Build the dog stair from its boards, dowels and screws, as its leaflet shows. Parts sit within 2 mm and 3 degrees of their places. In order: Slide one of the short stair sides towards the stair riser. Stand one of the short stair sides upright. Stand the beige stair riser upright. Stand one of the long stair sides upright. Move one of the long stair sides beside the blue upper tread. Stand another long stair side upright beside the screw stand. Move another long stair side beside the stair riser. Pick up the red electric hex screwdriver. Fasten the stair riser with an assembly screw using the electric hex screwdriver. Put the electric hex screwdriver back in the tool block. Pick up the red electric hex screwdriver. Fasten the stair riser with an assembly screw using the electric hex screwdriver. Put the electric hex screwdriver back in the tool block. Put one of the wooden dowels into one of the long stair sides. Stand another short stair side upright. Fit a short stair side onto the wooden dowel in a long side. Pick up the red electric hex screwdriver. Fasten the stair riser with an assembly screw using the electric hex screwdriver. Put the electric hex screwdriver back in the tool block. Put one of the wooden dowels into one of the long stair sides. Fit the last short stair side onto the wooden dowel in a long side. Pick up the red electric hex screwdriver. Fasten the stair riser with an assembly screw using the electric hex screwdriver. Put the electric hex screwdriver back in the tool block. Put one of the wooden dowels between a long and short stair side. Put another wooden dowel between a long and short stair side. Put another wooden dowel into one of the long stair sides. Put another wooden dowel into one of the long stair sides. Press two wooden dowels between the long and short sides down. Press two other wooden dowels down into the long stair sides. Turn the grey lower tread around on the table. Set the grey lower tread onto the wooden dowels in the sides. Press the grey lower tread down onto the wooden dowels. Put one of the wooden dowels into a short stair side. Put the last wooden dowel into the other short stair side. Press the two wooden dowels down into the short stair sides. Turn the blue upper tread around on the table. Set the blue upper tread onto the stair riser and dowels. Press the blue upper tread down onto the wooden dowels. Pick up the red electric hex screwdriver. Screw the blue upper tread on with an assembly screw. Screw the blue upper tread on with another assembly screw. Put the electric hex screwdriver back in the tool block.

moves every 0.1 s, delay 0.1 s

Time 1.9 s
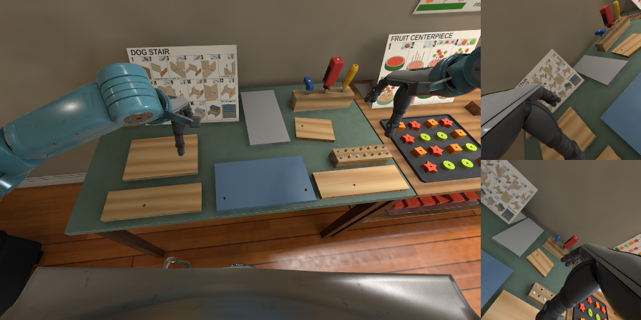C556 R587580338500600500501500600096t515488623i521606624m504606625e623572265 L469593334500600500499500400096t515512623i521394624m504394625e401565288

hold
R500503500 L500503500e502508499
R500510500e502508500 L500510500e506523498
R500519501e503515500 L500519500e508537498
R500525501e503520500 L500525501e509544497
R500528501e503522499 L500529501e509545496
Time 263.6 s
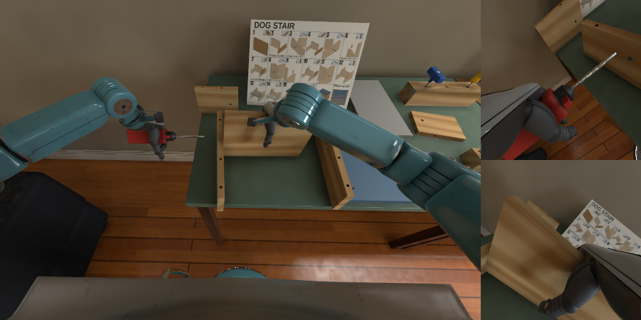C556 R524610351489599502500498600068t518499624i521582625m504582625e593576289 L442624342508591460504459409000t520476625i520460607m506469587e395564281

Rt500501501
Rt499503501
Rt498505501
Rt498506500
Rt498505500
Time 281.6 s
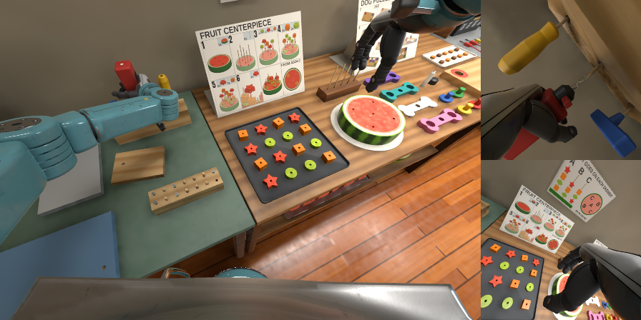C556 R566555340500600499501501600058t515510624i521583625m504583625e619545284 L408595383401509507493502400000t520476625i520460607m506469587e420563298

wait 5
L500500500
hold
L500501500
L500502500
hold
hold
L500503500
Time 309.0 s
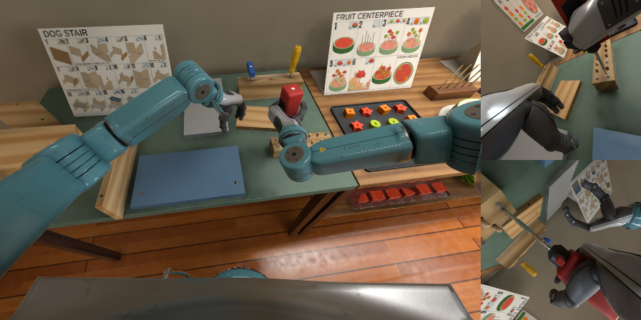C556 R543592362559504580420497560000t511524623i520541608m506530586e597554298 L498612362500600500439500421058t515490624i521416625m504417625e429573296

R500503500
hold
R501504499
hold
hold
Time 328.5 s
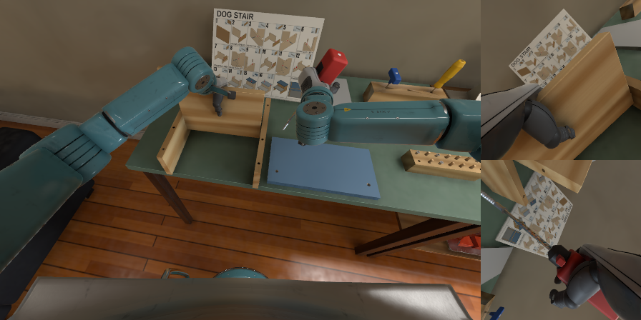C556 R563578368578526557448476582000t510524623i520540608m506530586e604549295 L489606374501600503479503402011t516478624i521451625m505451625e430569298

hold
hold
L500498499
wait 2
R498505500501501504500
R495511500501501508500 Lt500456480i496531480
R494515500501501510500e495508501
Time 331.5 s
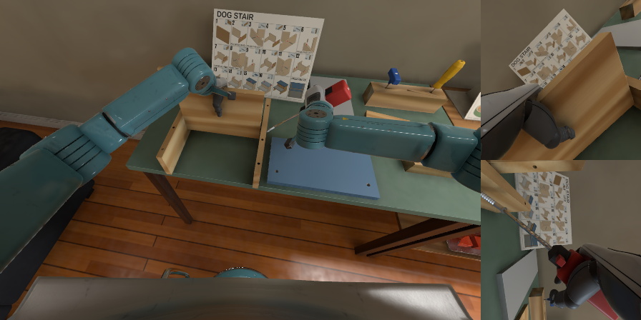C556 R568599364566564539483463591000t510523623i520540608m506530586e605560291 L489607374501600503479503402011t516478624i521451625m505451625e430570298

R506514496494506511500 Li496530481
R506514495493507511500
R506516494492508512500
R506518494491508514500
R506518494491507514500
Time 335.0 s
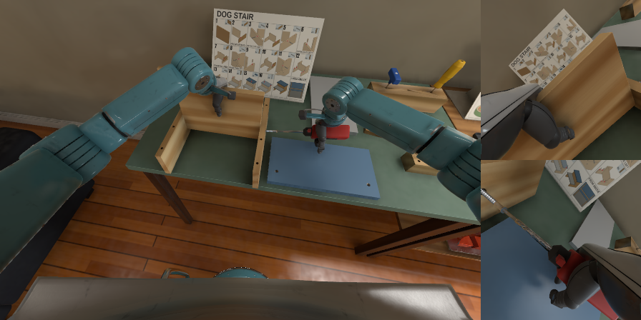C556 R570630351503591459525539589000t510524623i520540608m506530586e604566289 L489607373502600503479503402011t515477624i521451625m504451625e430570298

R498503498493501504500
R498503498493501504500
R498504498493501505500
R499504497493501505500
R499504497493501505500
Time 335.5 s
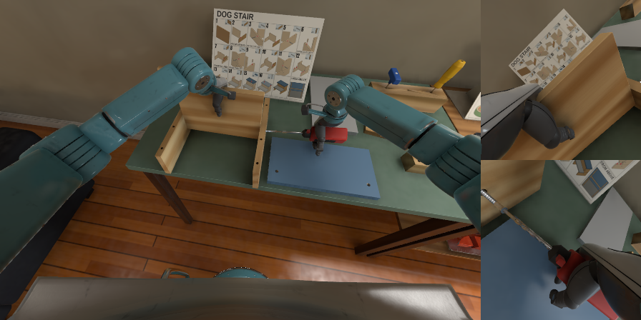C556 R569632350494585447523552582000t510524623i520540608m506530586e600567291 L489607373502600503479503402011t515477624i521451625m504451625e430570298

R499504498493501504500
R498504498493501504500
R499502498495500503500
hold
R500499500
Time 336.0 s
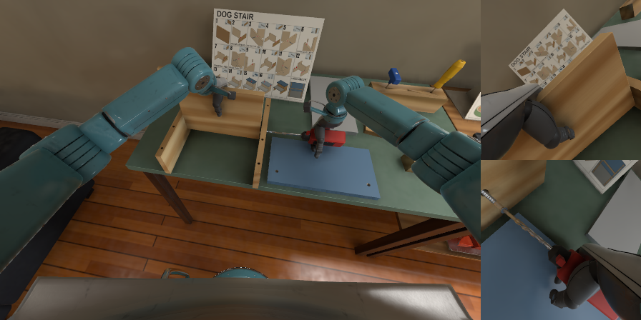C556 R568634348488577438519563575000t510524623i520540608m506530586e595567293 L489607373502600503479503402011t515477624i521451625m504451625e430570298

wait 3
L500498500
hold
L500498501
hold
hold
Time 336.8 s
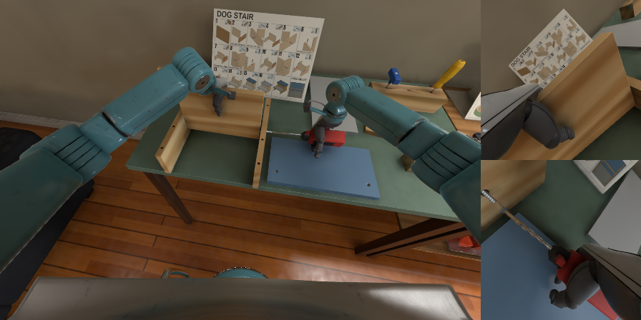C556 R568634348488578438520563575000t510524623i520540608m506530586e595567293 L489607374502600503479503402011t515477624i521451625m504451625e430569298

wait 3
L500498500
hold
hold
L500498500
hold
hold
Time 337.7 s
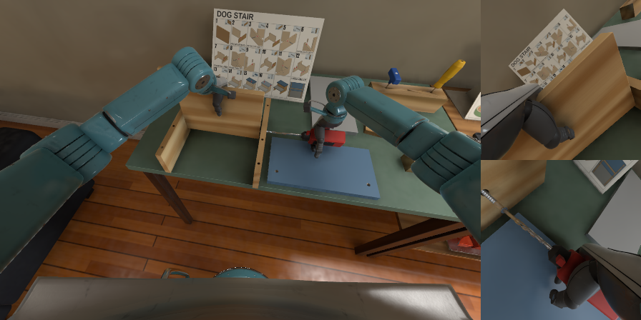C556 R568634348488578438520563575000t510524623i520540608m506530586e595567293 L489607374502600503479503402011t515477624i521451625m504451625e431569298

L500498500
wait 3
R498499500 L501498500
R496499501 Lt500456479m502517489
R494499501 L502498499
R494499501
R494499501 L502497499
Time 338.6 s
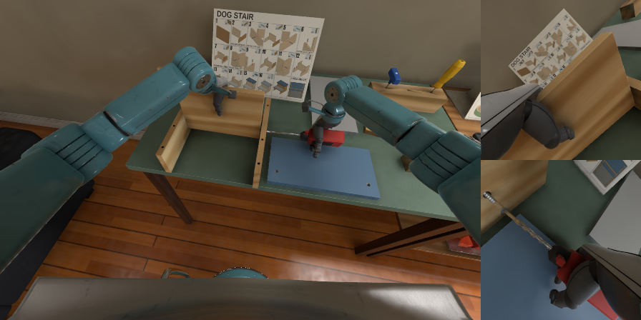C556 R566634349488578438520563575000t510524623i520540608m506530586e594567293 L490607374502600503479503402011t515477624i521451625m504451625e431569298

R495499501 L502497499
R495498501
R496498500501500500500t512526496
Rt516526496
R497499500t517525496
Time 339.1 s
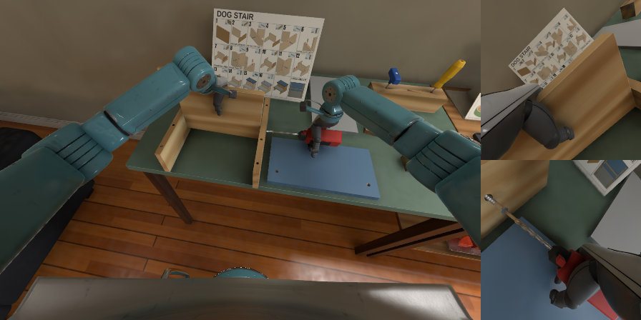C556 R565634349487578438520563575000t512523623i520540608m506530586e594568294 L489607374501600503480503402011t514477624i521452625m504451625e431569299

hold
Rt507526496m501494485
Rt501526496m500496487 L504497498500501500500
hold
hold
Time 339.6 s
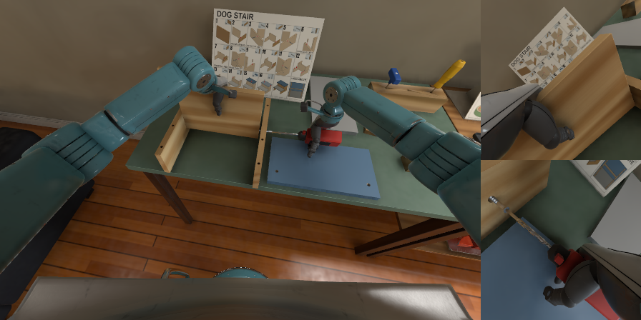C556 R565634349487578439519562576000t522522623i520540608m506530586e594568293 L489607374501600503480503402011t514478624i521452625m504451625e431569299

hold
hold
hold
hold
hold
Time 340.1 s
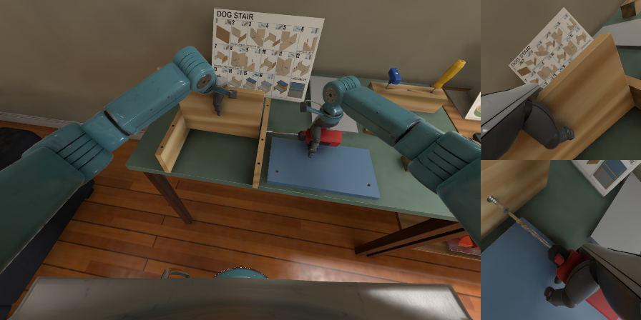C556 R565634349487578439520562576000t520522623i520540608m506530586e594568293 L489607374501600503480503402011t514478624i521452625m504451625e431569299

hold
Lt502455479i496529482
hold
hold
hold
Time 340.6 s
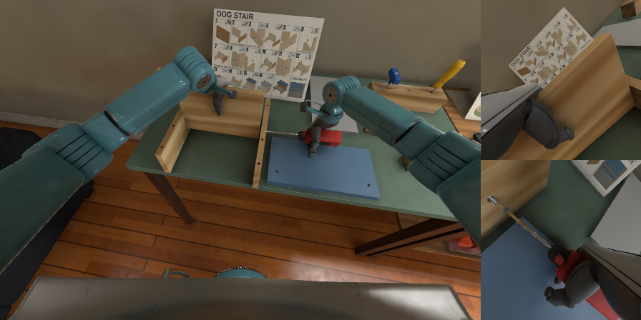C556 R565634349487578439520562576000t520522623i520540608m506530586e594568293 L489607374501600503480503402011t514478624i521452625m504451625e431569299

hold
hold
L504498498
R496499501 L505498498
R495499501 L506498498
R494498501
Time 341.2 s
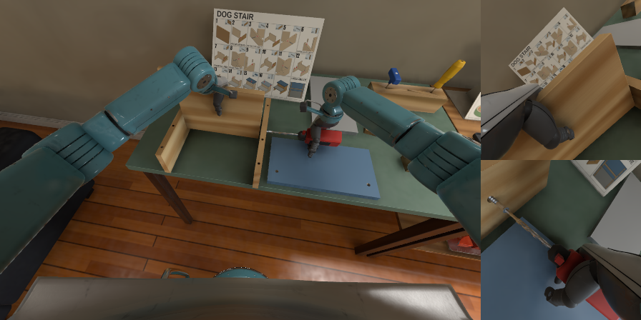C556 R565634349487578439520562576000t520522623i520540608m506530586e594568293 L489607374501600503480503402011t514478624i521452625m504451625e431569299

hold
hold
L506497497
hold
hold
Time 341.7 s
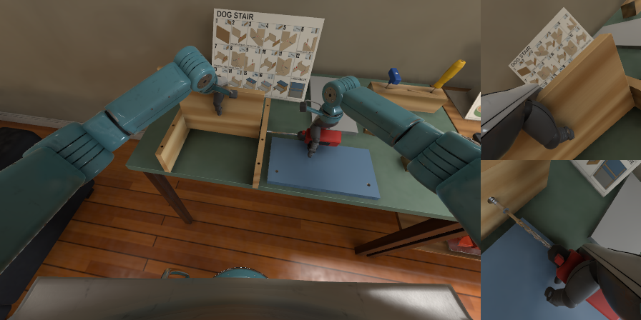C556 R565634349487578439520562576000t520522623i520540608m506530586e594568293 L489607374501600503480503402011t514478624i521452625m504451625e432569299

hold
R495498500
hold
hold
Lt503455479m502517488
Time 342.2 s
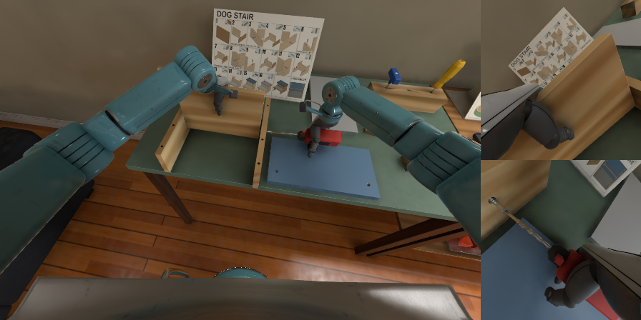C556 R565634349487578439520562576000t519522623i520540608m506530586e594568293 L489607374500600503480503402011t514478624i521452625m504451625e432569299

hold
hold
hold
hold
hold
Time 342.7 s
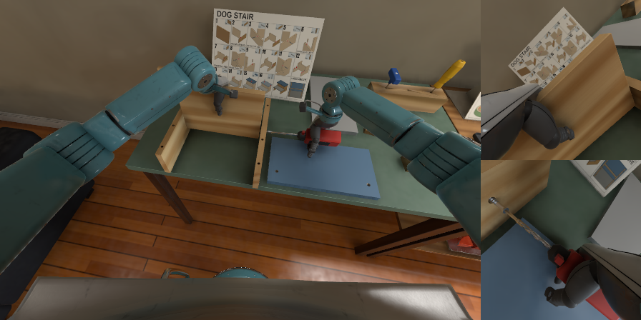C556 R565634349487578439520562576000t520522623i520540608m506530586e594568293 L489607374500600503480503402011t514478624i521452625m504452625e432569299

hold
hold
hold
hold
R495498501 L505498498
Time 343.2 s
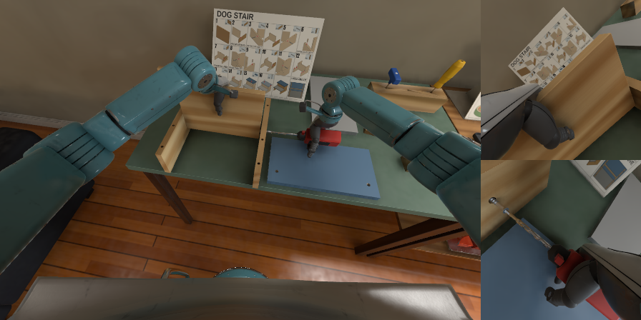C556 R565634349487578439520562576000t520522623i520540608m506530586e594568293 L490607374500600503480503402011t514478624i521452625m504452625e432569299

hold
R494498501 L506498498
hold
L506498497
Lt504455479m501516489
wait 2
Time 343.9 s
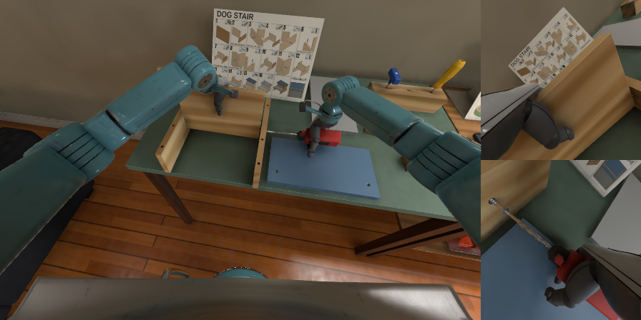C556 R564634349487578439520562576000t520522623i520540608m506530586e594568293 L490607374500600503480503402011t514478624i521452625m504452624e432569299

hold
hold
hold
hold
hold
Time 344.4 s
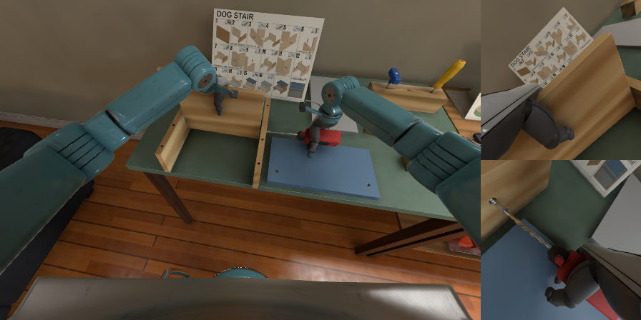C556 R564634349487578439520562576000t519522623i520540608m506530586e594568293 L490607374500600503480503402011t514478624i521452625m505452624e432569299

hold
hold
hold
hold
hold
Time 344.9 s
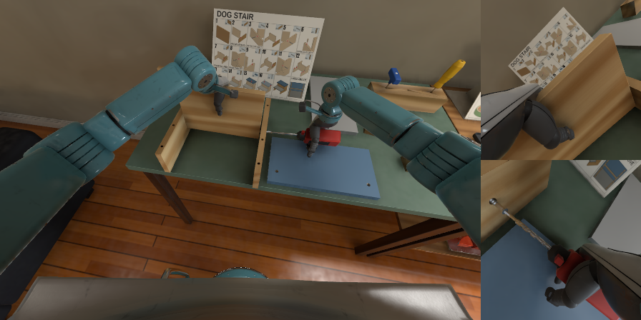C556 R564634349487578439520562576000t519522623i520540608m506530586e594568293 L490607374500600503480503402011t514478624i521452625m505452624e432569299

hold
Lt505455479i497528483m501516490
R494499500
L506498498
hold
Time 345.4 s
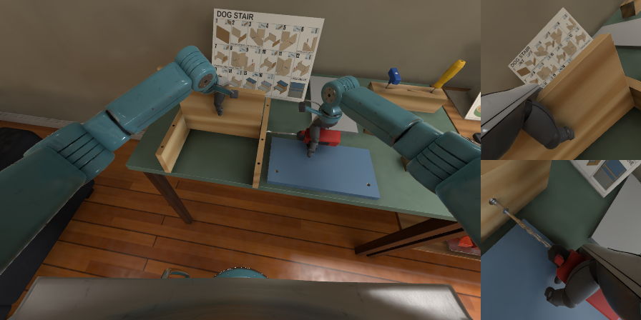C556 R564634349487579440520562576000t519522623i520540608m506530586e594568293 L490607374500600503480503402011t514478624i521452625m504452625e432569299

hold
L506498497
hold
hold
R495497501
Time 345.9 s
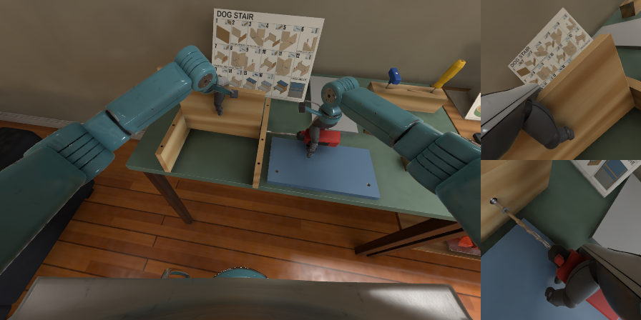C556 R564634349486579440520562576000t519522623i520540608m506530586e594568293 L490607374500600503480503402011t514478624i521452625m504452625e432569299

hold
hold
hold
L504498498
L502498498
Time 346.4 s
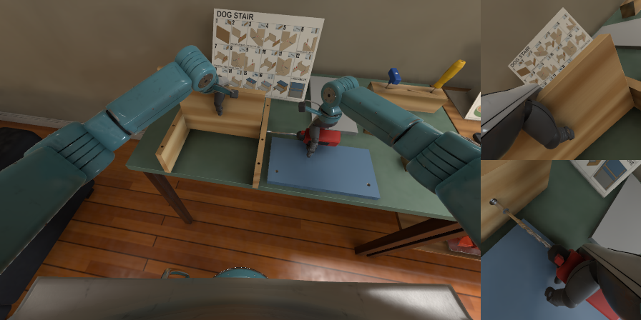C556 R564634349487579440520562576000t519522623i520540608m506530586e594568293 L490607374500600503480503402011t514478624i520452625m504452625e432569299

L501498499
R495498500 L500497499
hold
hold
hold
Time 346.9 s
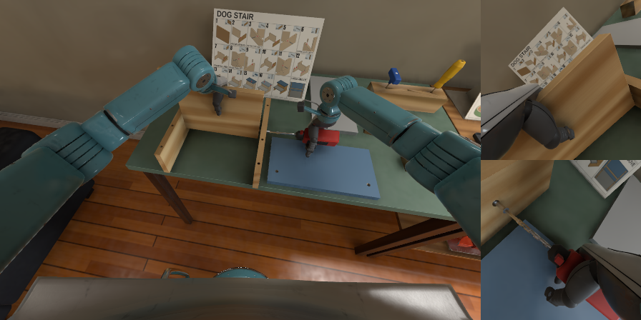C556 R563634349487578439520562576000t520522623i520540608m506530586e593568294 L489607374500600503479503402011t514478624i521452625m504452625e431569299

hold
hold
hold
hold
hold
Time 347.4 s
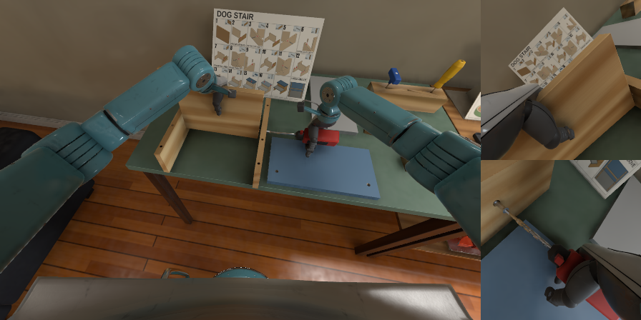C556 R563634349487579440520562576000t520522623i520540608m506530586e593568294 L489606374500600503479503402011t514478624i521452625m504452625e431569299

hold
R498498500
R498497499 L502497498
L502496498
R498497499
L503496498
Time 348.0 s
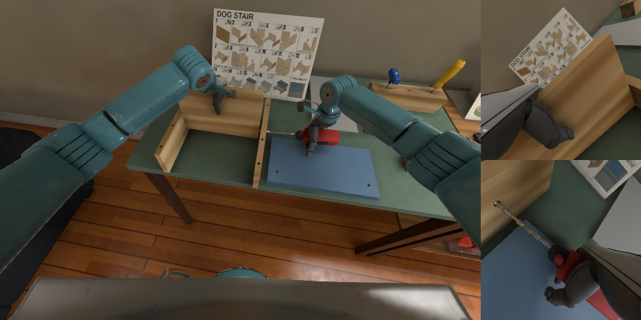C556 R563633349487579440520562576000t520522623i520540608m506530586e593568293 L489606374500600503479503402011t514478624i521452625m504452625e431569299

hold
Lt505455478m502517488
hold
hold
hold
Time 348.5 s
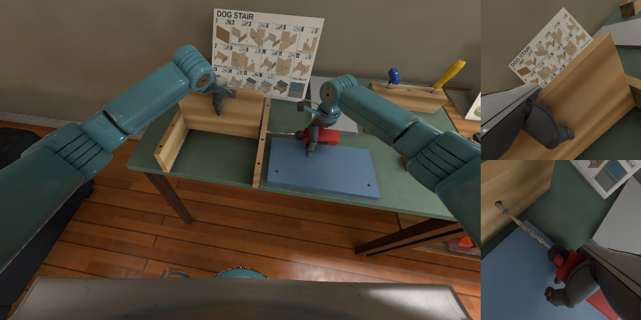C556 R563633349488579440520562576000t520522623i520540608m506530586e594568293 L489606374500600502479502402011t514478624i521452625m504452625e431569299

hold
hold
hold
hold
hold
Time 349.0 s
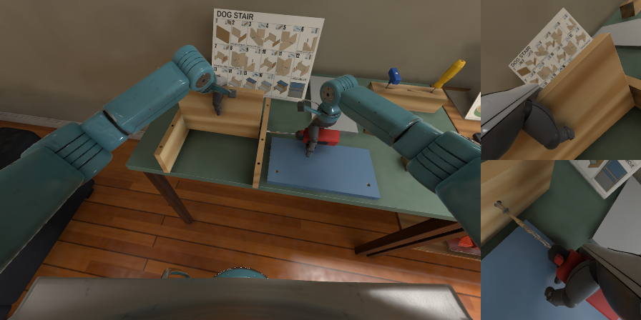C556 R563633349487579440520562576000t520522623i520540608m506530586e594568293 L489606374500600503479503402011t515478623i521452625m504452624e431569299

hold
hold
hold
R498498500
hold
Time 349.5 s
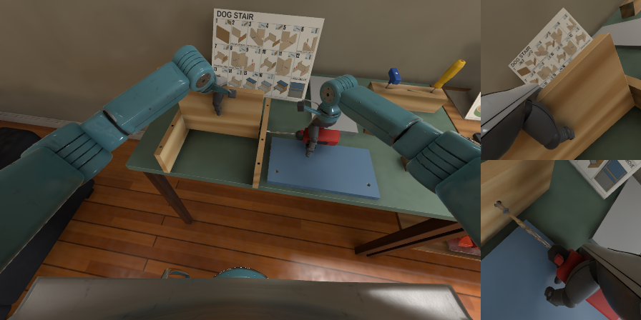C556 R563633349487579440520562576000t520522623i520540608m506530586e594568293 L489606374500600503479503402011t515478623i521452625m504452624e431569299

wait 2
L503496499
R498498500
hold
L502496499
R498498500
hold
R498498500 L503496499
hold
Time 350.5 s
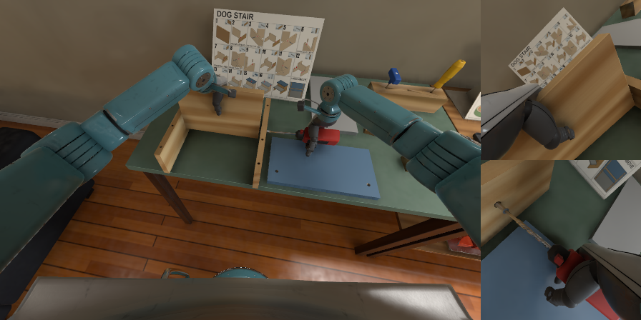C556 R563633349487579439520562576000t520522623i520540608m506530586e593568294 L489606374500600502479502402011t515478623i521452625m504452624e431569299

hold
hold
R498498499
hold
R498498499
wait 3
R498498500 L502496499
hold
R499498500 L501496499
Li497527484m501516489
L501496499
hold
hold
R499499499 Lm500515490
hold
R499499498
L502496498
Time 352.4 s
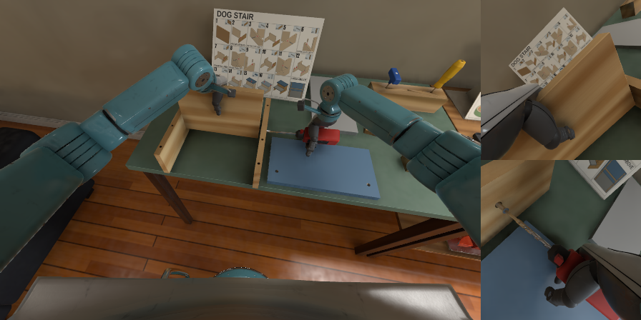C556 R563633349487579439520562576000t520522623i520540608m506530586e594567294 L488606374500600502479502402011t515478623i521452625m505452624e431569299

hold
hold
hold
R498499500 L500496500
R497499500
R496499500 L499496500
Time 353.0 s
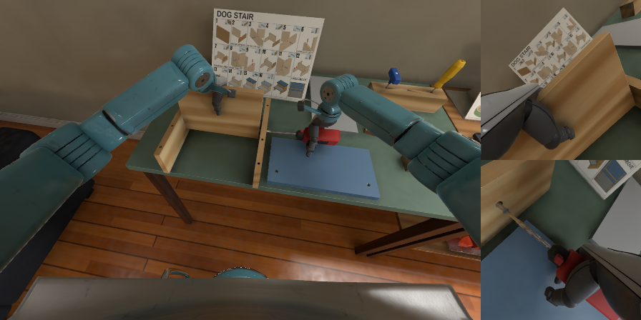C556 R563633349487579439520562576000t520522623i520540608m506530586e594568293 L488606374500600502479502402011t515478623i521452625m505452625e431569299

R496499500 L498496500
R496499500
R497499500 L499497500
R498499500
hold
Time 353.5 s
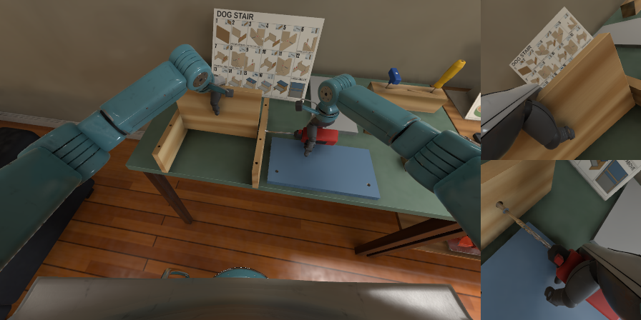C556 R562633349487579440520562576000t520522623i520540608m506530586e593568294 L487606374500600502479502402011t515478623i521452625m505452624e430569298

hold
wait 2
R499500499
hold
L501497499
hold
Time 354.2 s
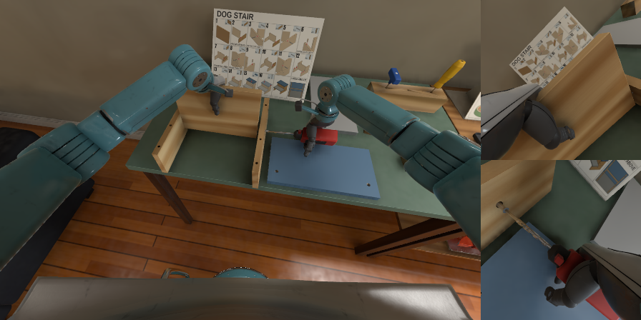C556 R562633349487579440520562576000t520522623i520540608m506530586e593568294 L487606374501600503479503402011t515478623i521452625m505452625e430569298

hold
hold
hold
R499500500 L501498499
hold
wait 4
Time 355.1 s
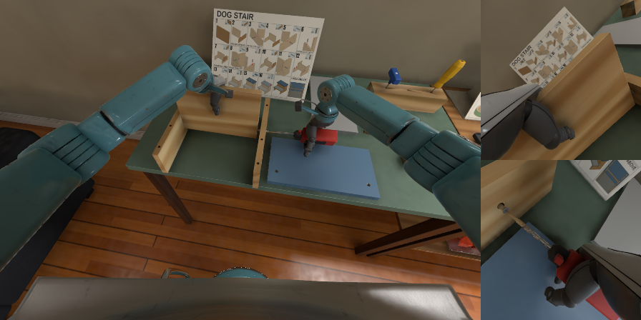C556 R562633349487579440519562576000t520522623i520540608m506530586e592568294 L487606374500600503479503402011t515478623i521452625m505452625e430569298

hold
hold
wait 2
R497499499 L502498499
R496499500 L503498499
R495499500 L504497499
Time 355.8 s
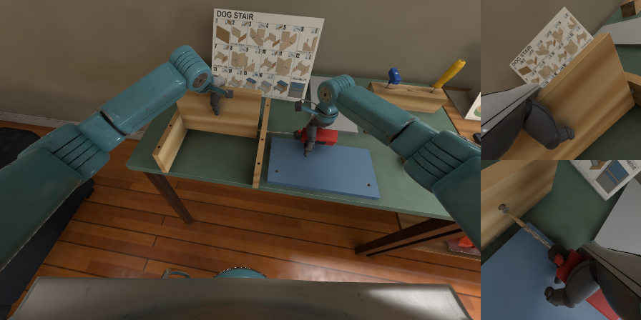C556 R562633349487579440520562576000t520522623i520540608m506530586e592568294 L487606374500600503479503402011t515478623i521452625m505452624e430569298

R494499500 L506497498
R493499500 L507497498
R492499501 L508497497t506454478m500515490
hold
hold
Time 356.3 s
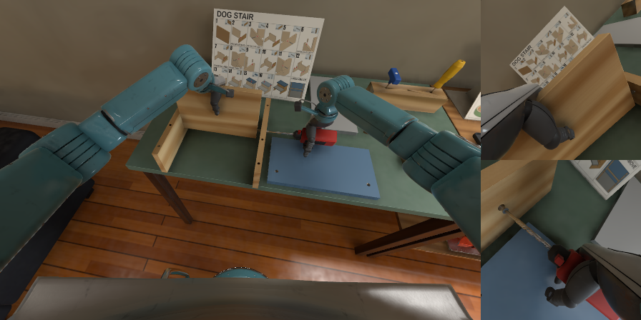C556 R561634350486579440520562576000t519522623i520540608m506530586e592568294 L487606374500600503480503402011t515478623i521452625m505452624e430569299

hold
hold
R492498500
hold
R491498501
hold
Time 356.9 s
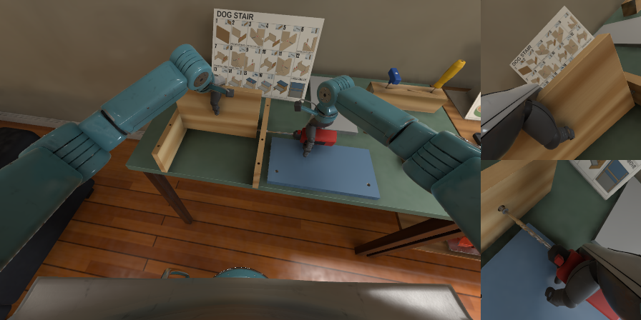C556 R561634350486579440520562576000t519522623i520540608m506530586e592568294 L487606374500600502480502402011t515478623i521452625m505452624e430569299

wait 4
R491498500
hold
hold
L509499497
hold
hold
R491498501
L508499496501501499500
